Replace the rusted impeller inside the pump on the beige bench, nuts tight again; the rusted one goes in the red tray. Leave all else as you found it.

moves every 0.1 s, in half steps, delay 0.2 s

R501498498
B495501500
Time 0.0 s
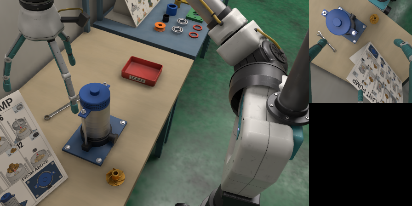C546 R454615375500600500471500404175t500404700i583548700m417548700e513558444

B483503500
B468505500
B455507500
B449508501
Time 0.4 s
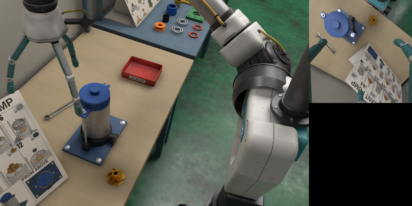C546 R458616373501600499471500404175t500404700i583548700m417548700e515558442

B450508501
B458507500
B470505500
B486502500
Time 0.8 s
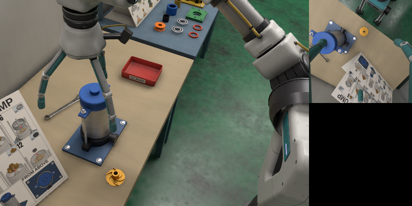C546 R478615362500600500471500404175t500404700i583548700m417548700e534558433

hold
hold
hold
hold
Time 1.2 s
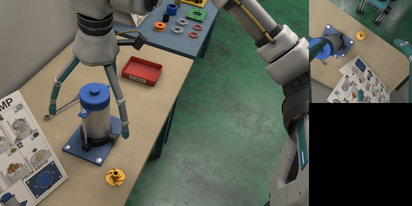C546 R483616361500600500471500404175t500404700i583548700m417548700e541558430

hold
hold
hold
hold
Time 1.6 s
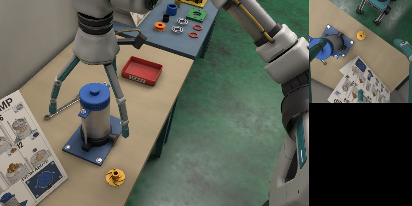C546 R483616361500600500471500404175t500404700i583548700m417548700e541558430

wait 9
R498504517t500502500i498499500m502499500
R491510541t500508500i493496500m507496500
R485518574t500512500i490494500m510494500
R478522600t500511500i490494500m510494500
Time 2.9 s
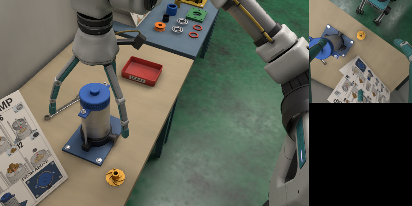C546 R483616361500600500471500404175t500404700i583548700m417548700e541558430

R476526617t500511500i490495500m509495500e531534562
R474528625t500511500i490495500m510495500e533536562
R475530621t500511500i491495500m509495500e531532554
R477528612t500511500i491494500m509494500
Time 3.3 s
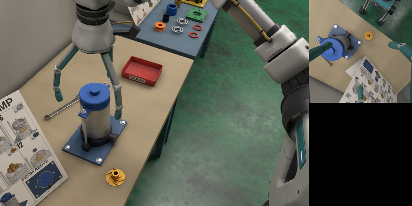C546 R479620378500600499471499404146t500421700i568540700m431540700e546564441

R482522589t500504500i495497500m505497500
R487514565t500514501i482489501m518490501
R492508537502502501500t500501500i499499500m502499500
Rt500509500i490494500m510494500
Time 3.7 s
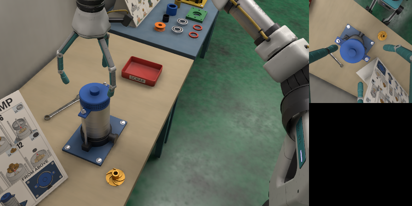C546 R475625396500600499471499404123t500432700i558534700m441534700e550569448

R500498502t500495499i508505499m492504499
Rm495503499
hold
Rt500498500
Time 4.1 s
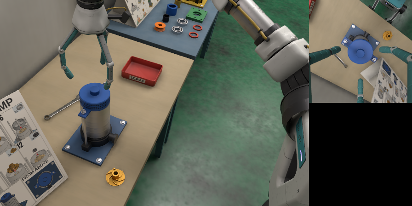C546 R474625400500600500470500405105t500439700i550529700m449529700e550570448

hold
hold
R503496493
hold
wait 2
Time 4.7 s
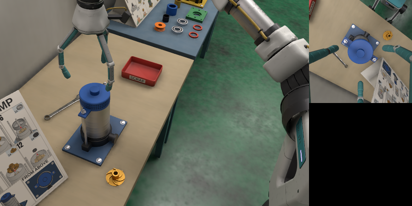C546 R474625400500600500470500405120t500434700i558533700m443533699e550569448

R501496498
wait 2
R490500502502522500500t500505500i496498500m505497500
R478502509504546499500t500510500i491495500m510494500
R459506518503578497500t500512500i490494500m511494500e475492473
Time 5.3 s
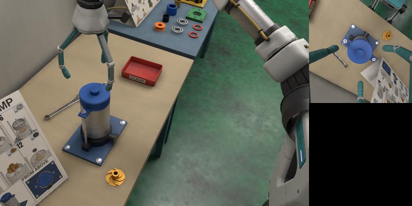C546 R474625399500600500470500405120t500434700i558533700m443533699e550569448

R446508523505600497500t500512500i490494500m511494500e471490464
R439510527505616495500t500512500i490494500m511494500e462490453
R435510530505622495500t500512498i490494500m511494496e455498449
R432510533505624495500t500512487i490494491m510494485e456500445
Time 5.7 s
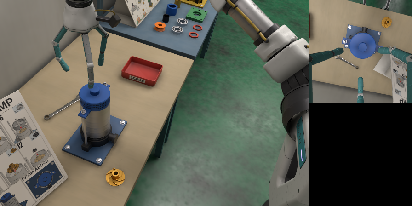C546 R467626403502600502432503427091t500448700i546527700m456526699e547568444

R434510532505626495500t500512477i490494481m510494474e453506441
R434512534503626493500t500512472i490494471m509494474e452512437
R434512534501626494500t500511481i491495477m509495483e447518432
R434512534499626494500t500510491i491495487m509495493e446524427
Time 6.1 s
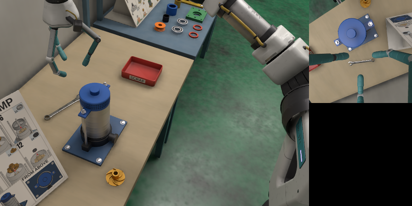C546 R455629409508600500400508499052t500468677i529517680m473516674e538568432

R438510533499622494500t500509498i491495496m508496498e441530417
R445512529499608496500i495497500m504497500
R456512523499592496500t500505500i495497500m503498500
R465512518500580498500t500502499i498499499m502499499
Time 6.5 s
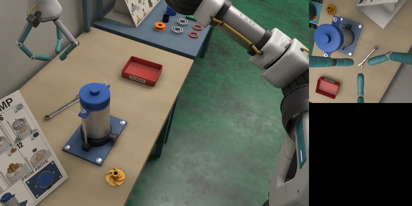C546 R445631414510599493419512557030t500479668i519511668m482511667e531570423

R471534517498578499500t500504497i495497497m506497497
R478572513498584499500t500501500i499499500m501500500
R484610512496592499500t500500501
R492636510496596499500m498501502
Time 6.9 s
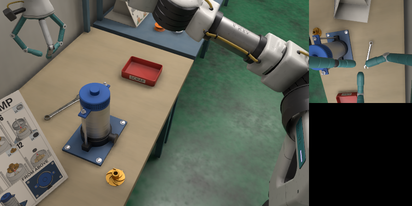C546 R438635417507599487455515588021t500483666i515509666m486508666e524576412

R496650507494598501500
R499656502494598501500
R498652500495592503500e528552567
R498640499495586503500e524546548
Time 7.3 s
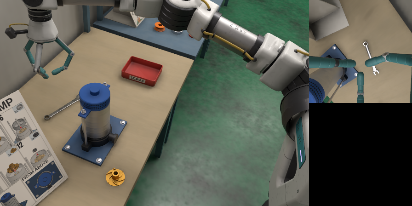C546 R435657419500599483507517598023t500483667i516509667m485509667e528583425

R500616498495572503500e514538532
R500588498497556503500
R501558498499536502500
hold
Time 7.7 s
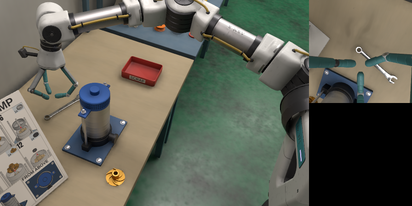C546 R434680419490598483550520584023t500483667i516509667m485509667e532590434

R501508498500508502500
hold
hold
hold
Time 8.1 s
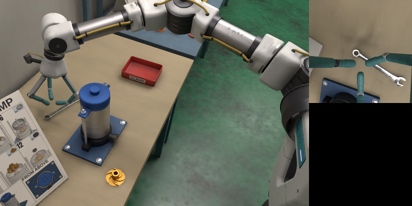C546 R434685419487598484559521578023t500483667i516509667m485509667e533592436

R496516493
R490534486500502500500
R487552480
R485556479500502500500
R488548484
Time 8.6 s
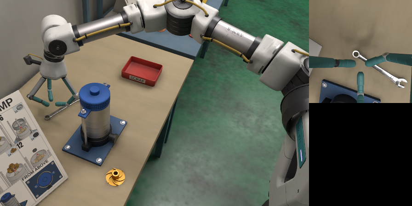C546 R433688419487598484560521577023t500483667i516509667m485509667e532594435

R493540489
R499532494
R501526496
R503516495
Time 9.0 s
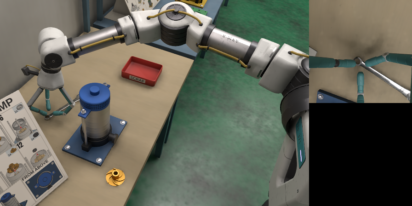C546 R431697416488598483561521577023t500483667i516509667m485509667e529600431

hold
R501502498
Rt500502501i497499500m502499500
Rt500504501i496498500m504497500
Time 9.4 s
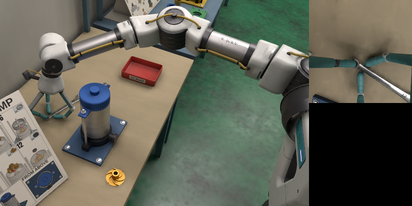C546 R430700416487598484561521577023t500483667i516509667m485509667e529602431

Rt500504500i496498500
Rt500505500i496498500m504498500
Rt500502499i498499499m502499499
Rt500507495i492496495m508496495
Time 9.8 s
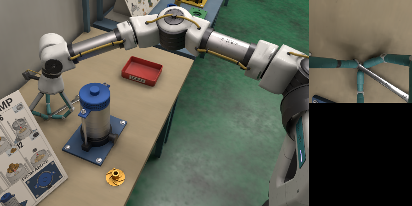C546 R430700416487598484560521577014t500487668i512507667m488506667e529603431

R503496497t500511492i487493491m513493491
R503482497t500507495i492495495m509496495
R501466498t500501501i495498498m506498498
R501454498t500498502i497499499m503499499e500478498
R503454497e500478498
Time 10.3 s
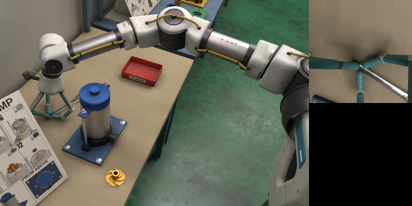C546 R430700416487598484561521577009t500491664i510506666m490505666e529602431

R504466499i496499497m504499497e497486497
hold
hold
hold
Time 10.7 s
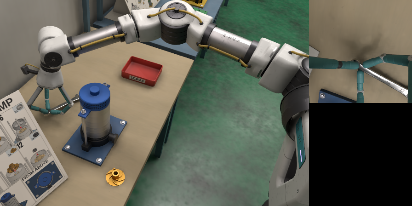C546 R430694416487598484560521577011t500490665i511506667m489506667e530598432

hold
Rt500499501
hold
hold
R503496497
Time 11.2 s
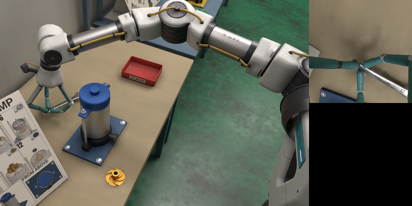C546 R430693416487598483561521577011t500490665i511506667m489506667e530598432

hold
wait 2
R501470498
R501440498
R501398498
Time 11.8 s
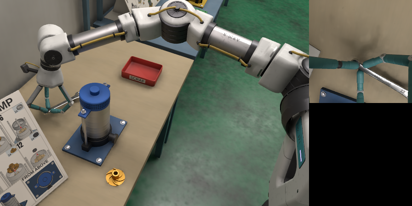C546 R430693416487598483560521577011t500489666i511506667m489506667e530598432

R503370497e508442498
R503350497i495499497m505499497e506432492
R503340497e507428484
R503336497e500432475
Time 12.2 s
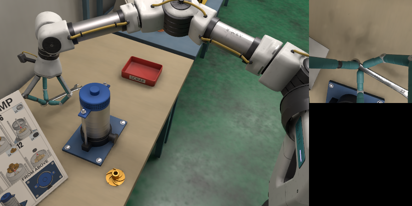C546 R430680416487598483561521577011t500489666i511506667m489506667e531591433

R503338495
R507354486501498498500
R514376474501494498500
R530414444503488497500
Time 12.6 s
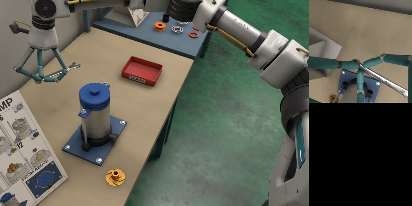C546 R430651416487598483560521577011t500489666i511506667m489506667e533576430

R543448412503482497500e513458495
R556474382505476497500
R564488364505472497500
R571496356505470497500
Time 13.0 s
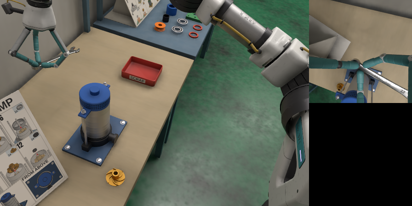C546 R434638409489598484556520580011t500489666i511506667m489506667e535570429

R572498351505468497500
R572496351505468495500e499472471
R571496350505468497500
R571498350505468497500
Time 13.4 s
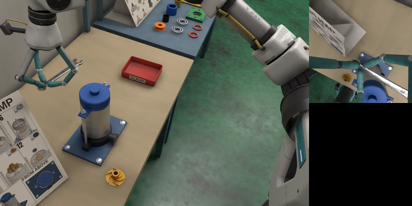C546 R445637387493599486543516589011t500489666i511506667m489506667e537564429

R572498351505470497500
R568498361505472497500
R561502375505474497500e485484446
R548520406504480499500
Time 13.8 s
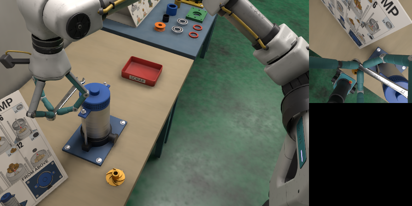C546 R458637360497599489524512596011t500489666i511506667m489506667e535559420

R532540437502486500500
R517558469
R507568488
R504566499
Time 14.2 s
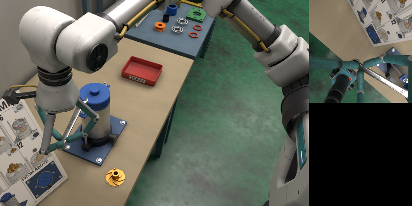C546 R465641345499600491513509599011t500489666i511506667m489506667e533558414

R502558501
R502536500
R502518500
hold
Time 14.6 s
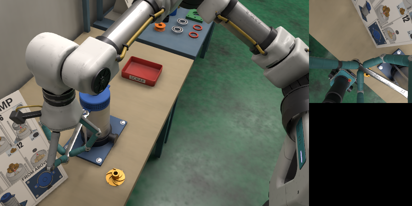C546 R466651344499600490513510599011t500489666i511506667m489506667e531562415

hold
hold
hold
hold
R500498498
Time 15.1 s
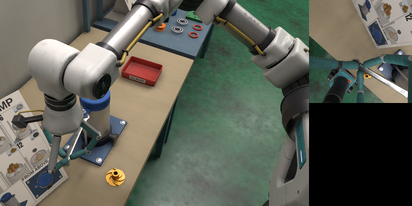C546 R466653345499600490513510599011t500489666i511506667m489506667e531563416

hold
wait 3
R502502500
R500504502
R498506509
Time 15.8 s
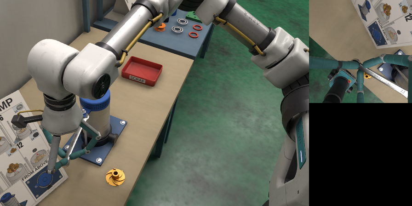C546 R466653345499600490513510599011t500489666i511506667m489506667e531564416

R498502517
R503500520500496500500e506502515
R505498519e506502515
R499498515500500500500t500500501i494499496m506499496e503498505
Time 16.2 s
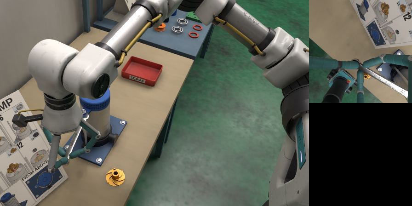C546 R465654347499600490513510599011t500489666i511506667m489506667e531564417

R491500512502508500500e500502500
R492500508502506500500
R500500502502500500500
hold
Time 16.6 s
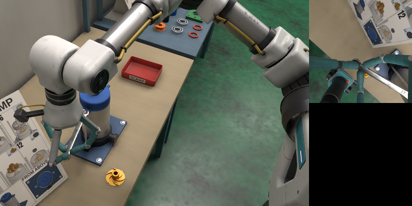C546 R464655350499600490513510599011t500489666i511506667m489506667e532564418

Rt500501500i492498495m508498495
hold
Rt500502499i491498494m509497494
Rt500503499i490497494m510497494
R502498500i489497493m511497493
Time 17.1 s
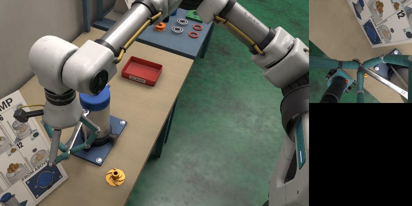C546 R465655350499600491513509599011t500489666i511506666m489506666e532564418

R506498499500498500500t500500501i493499496m507498496
R512500499500492500500t500499501i495499497m505499497
R518500498500486500500
R522500497500482500500
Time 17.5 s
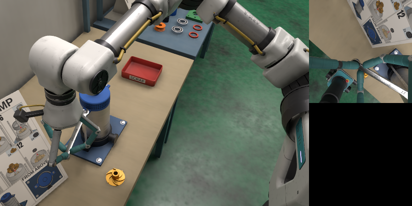C546 R465655350499600491512509599010t500490666i511506666m489506666e532564418

R514498499500490500500
R500498498500502500500
R485496499500514500500
R476498502500520500500
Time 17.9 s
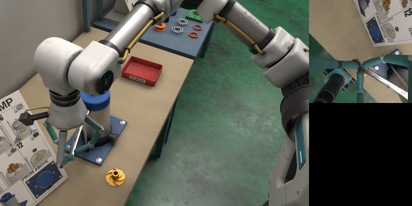C546 R468655350500600490505510599011t500489666i511506666m489505666e532564420

R474498502500522502500
R476498502500522502500
hold
R500496498500502500500
